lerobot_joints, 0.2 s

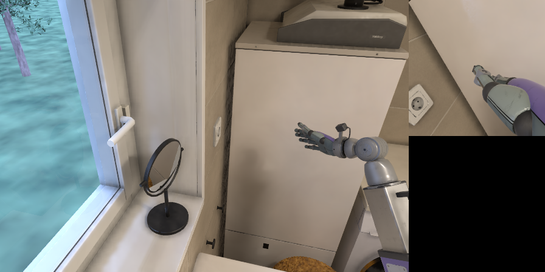R joints 14 135 146 22 -72 57, 681 -33 1250, 56 68 -47, 76 -65 -3, 26, tips 61 101 75, 27 137 97, 4 146 101, -17 139 95, -39 117 85. Torso joints 389. Camera 143 638 1763, 74 -44 -51, -51 -86 0
{"j1.pos": 13.5, "j2.pos": 135.4, "j3.pos": 146.0, "j4.pos": 22.3, "j5.pos": -71.6, "j6.pos": 57.1, "grip.pos": 28, "thumb_x.pos": 60.5, "thumb_y.pos": 100.6, "thumb_z.pos": 75.4, "index_x.pos": 26.5, "index_y.pos": 136.7, "index_z.pos": 96.6, "middle_x.pos": 4.4, "middle_y.pos": 146.4, "middle_z.pos": 100.9, "ring_x.pos": -17.1, "ring_y.pos": 139.4, "ring_z.pos": 95.4, "little_x.pos": -38.8, "little_y.pos": 117.4, "little_z.pos": 84.8, "t1.pos": 389.0}

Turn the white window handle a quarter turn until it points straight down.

{"j1.pos": 13.5, "j2.pos": 135.4, "j3.pos": 146.0, "j4.pos": 22.3, "j5.pos": -71.6, "j6.pos": 57.0, "grip.pos": 0, "thumb_x.pos": 47.0, "thumb_y.pos": 85.8, "thumb_z.pos": 91.4, "index_x.pos": 29.1, "index_y.pos": 119.9, "index_z.pos": 110.0, "middle_x.pos": 4.9, "middle_y.pos": 53.0, "middle_z.pos": 106.8, "ring_x.pos": -13.0, "ring_y.pos": 66.4, "ring_z.pos": 110.4, "little_x.pos": -32.3, "little_y.pos": 76.3, "little_z.pos": 99.3, "t1.pos": 389.0}
